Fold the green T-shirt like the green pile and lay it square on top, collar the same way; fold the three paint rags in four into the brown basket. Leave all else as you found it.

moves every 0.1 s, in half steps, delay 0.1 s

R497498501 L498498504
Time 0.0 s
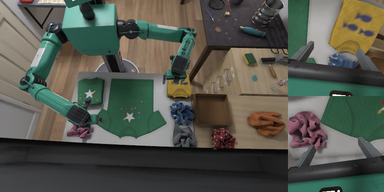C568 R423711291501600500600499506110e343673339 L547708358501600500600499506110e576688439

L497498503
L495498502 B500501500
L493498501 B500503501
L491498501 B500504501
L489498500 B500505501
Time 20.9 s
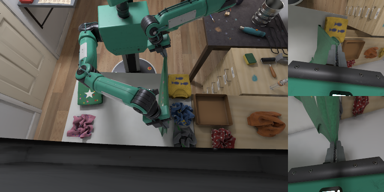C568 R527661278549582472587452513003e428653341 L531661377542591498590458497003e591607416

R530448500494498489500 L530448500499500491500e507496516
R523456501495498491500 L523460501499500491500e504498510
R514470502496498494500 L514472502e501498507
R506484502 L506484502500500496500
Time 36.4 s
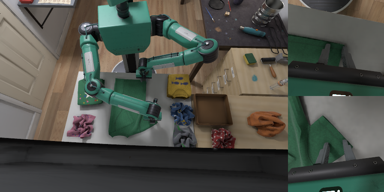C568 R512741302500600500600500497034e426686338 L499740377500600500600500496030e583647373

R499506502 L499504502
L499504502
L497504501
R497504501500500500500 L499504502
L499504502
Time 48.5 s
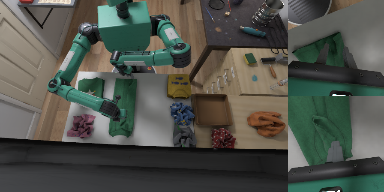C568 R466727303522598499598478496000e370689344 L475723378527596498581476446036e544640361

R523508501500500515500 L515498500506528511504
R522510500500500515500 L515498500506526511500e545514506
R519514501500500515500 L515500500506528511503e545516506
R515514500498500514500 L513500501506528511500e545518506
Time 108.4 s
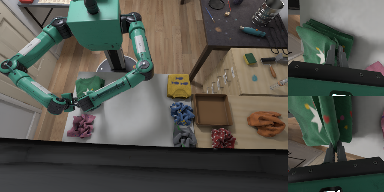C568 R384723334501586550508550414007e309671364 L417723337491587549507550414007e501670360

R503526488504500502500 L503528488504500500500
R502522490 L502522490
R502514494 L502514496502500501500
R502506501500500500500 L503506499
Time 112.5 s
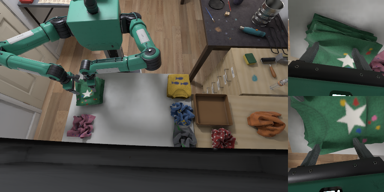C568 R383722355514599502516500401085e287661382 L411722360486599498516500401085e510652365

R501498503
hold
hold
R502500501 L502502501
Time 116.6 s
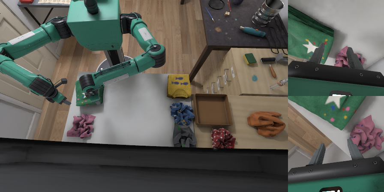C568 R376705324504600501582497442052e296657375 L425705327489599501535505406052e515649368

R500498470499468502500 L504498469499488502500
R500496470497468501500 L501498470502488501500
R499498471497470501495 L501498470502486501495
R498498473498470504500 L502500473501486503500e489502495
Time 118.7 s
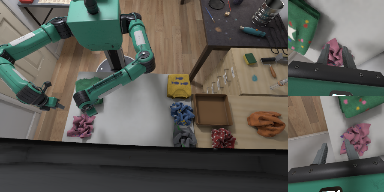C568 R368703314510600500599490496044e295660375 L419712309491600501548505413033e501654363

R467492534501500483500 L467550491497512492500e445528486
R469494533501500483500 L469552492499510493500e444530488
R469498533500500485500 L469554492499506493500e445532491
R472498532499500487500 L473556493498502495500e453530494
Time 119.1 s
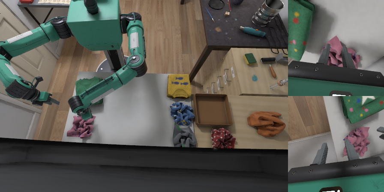C568 R360702321522598499597478496044e284663385 L411724306497600500541502409030e490659360

R482498523500500489500 L483558495499500497500
R495496513501500492500 L494560500499500497500
L499550502
L501534503
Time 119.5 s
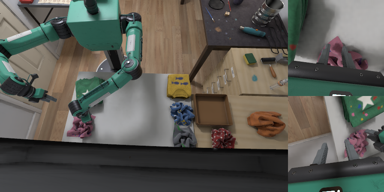C568 R357702324529596499596471496044e278666391 L407737305500600500540500409030e483666359

R501498503 L502514501
hold
L501498503
hold
hold
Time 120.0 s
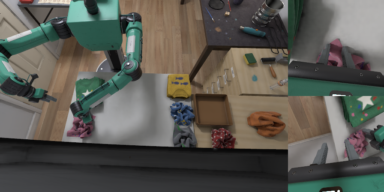C568 R357702325529596499596471496044e278666392 L407740305500600500540500409030e482668359

L502500501
L501502503
L501504503
L503506503
L504506502
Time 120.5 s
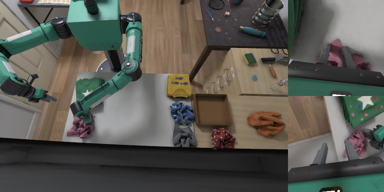C568 R357702324529596499596471496044e278666392 L407741305500600500540500409030e482669359

L504506502
hold
hold
hold
L501504503500500500493
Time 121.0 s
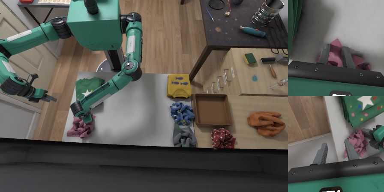C568 R357702325529596499596471496044e278666391 L407741305500600499540500409030e482669359

hold
hold
hold
L504504502500500500496
hold
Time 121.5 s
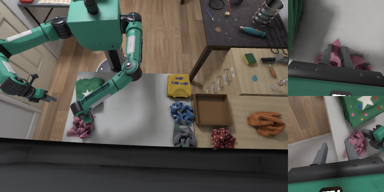C568 R357702324529596499596471496044e278666391 L407741305500600499540500409023e482669359

hold
hold
L503504503501500498494
hold
L501504503500500500500
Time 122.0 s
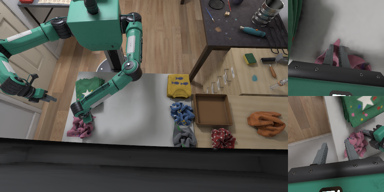C568 R357702325529596499596471496044e278666391 L407741305500600500540500409013e482669359

hold
L501504503500500500496
hold
hold
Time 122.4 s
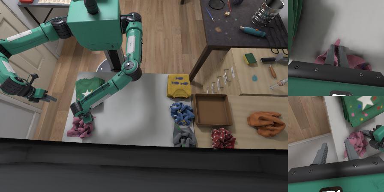C568 R357702325529596499596471496044e278666391 L407741305500600499540500409009e482669359

hold
L504504502500500500497
hold
L503504503500500500505
hold
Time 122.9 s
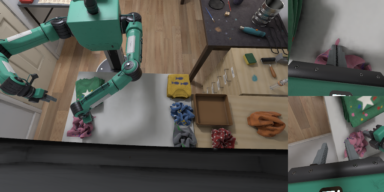C568 R357702325529596499596471496044e278666392 L407741305500600499540500409002e482669359

L502504501500500500495
L502504501
hold
hold
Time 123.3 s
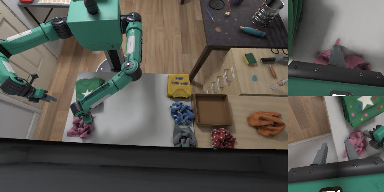C568 R357702325529596499596471496044e278666391 L407741305500600499540499409000e482669359

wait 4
L504492502
L504482502
L506468502502500501500
R503496503498500499500 L507458503
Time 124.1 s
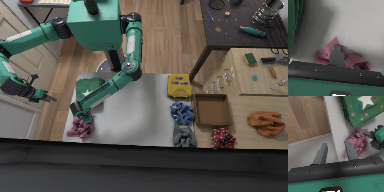C568 R357702324529596499596471496044e278666391 L408739305500600500540500409000e482669359

L511452500
R501498503 L511454500
L510464502
L507476503
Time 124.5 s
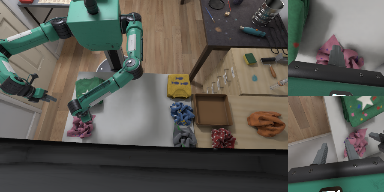C568 R357701325529596499595471496044e277666392 L410729305500600500540500409000e485664359

L506486502
L504494502e494496500
Le493494501
hold
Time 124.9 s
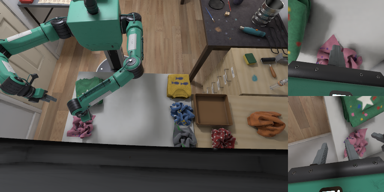C568 R357701324529596499595471496044e277666392 L410728305500600501540501409000e485663359

hold
L495498502500498500515
L487500501500496500540
L480506501498494499540
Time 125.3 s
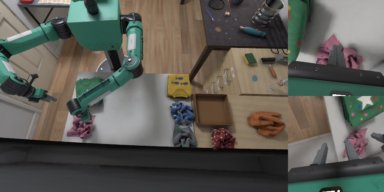C568 R357701324529596499595471496044e277667392 L409728305500600501541501409010e484662360

L478512502498492499527
L484518502
L490524503
L496526500
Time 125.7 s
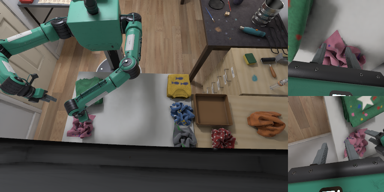C568 R357702324529596499595471496044e277667392 L405731305500600500545500411048e480664359

L499528502
L501528503
L501526503
L502520501
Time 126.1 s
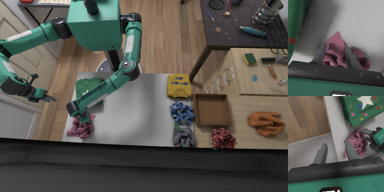C568 R357702324529596499595471496044e277667392 L404737305500600500545500411048e479668359

L501514503
L503506503
hold
hold
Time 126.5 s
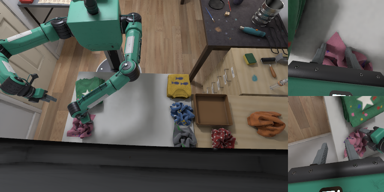C568 R357702324529596499595471496044e277667392 L404740305500600500545500411048e479670359

L502498501
hold
L501500503
L501504503
L501504503
L501504503
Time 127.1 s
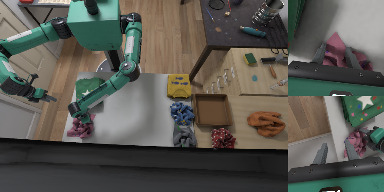C568 R357701325529596499595471496044e277667392 L404741305500600500545500411048e479670359

L502506501
hold
L501504503
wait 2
L501504503502500501490
L501504503502500501490
L501504503500500500490
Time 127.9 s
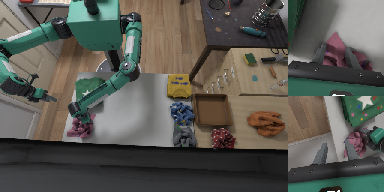C568 R357702325529596499595471496044e277667392 L404741305500600499545499411048e479670359

L500504504500500500504
L502504505502500501497
L503504503
hold
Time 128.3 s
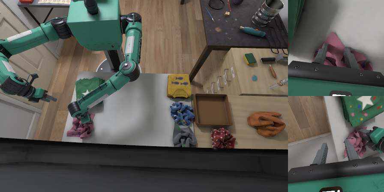C568 R357702325529596499595471496044e277667392 L404741305500600499545499411042e479670359

hold
L501504503500500500490
hold
L500504504502500501497
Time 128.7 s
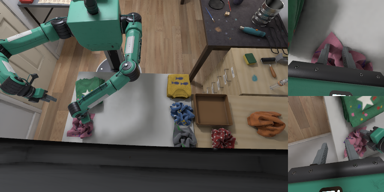C568 R357702325529596499595471496044e277667392 L404741304500600499545499411032e479670359

hold
L501504503502500501491
hold
L502506505502500501503
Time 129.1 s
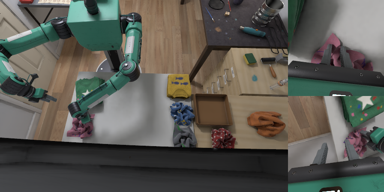C568 R357701325529596499595471496044e277667392 L404741304500600499546499411021e479670359

hold
L503504503500500500491
L501504503500500500490
L501504503
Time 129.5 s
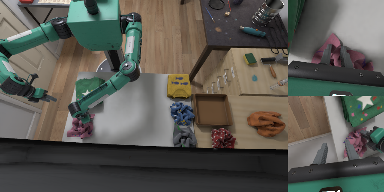C568 R357701325529596499595471496044e277667392 L404741305500600499546499411015e479670359

L501504503503502499504
hold
L501504503500500500500
L501506503500500500491
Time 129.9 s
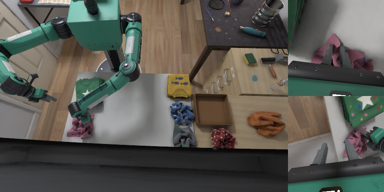C568 R357701325529596499595471496044e277667392 L404741305500600500545500411018e479671359

L501504503500500500491
L501504503502500501491
hold
hold
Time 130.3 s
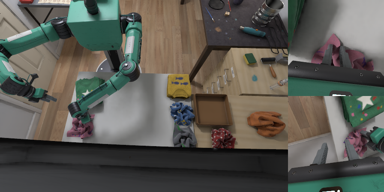C568 R357701325529596499595471496044e277667392 L404741305500600500545500411018e479671359

L501504503500500500500
L502504505500500500504
hold
L501504503
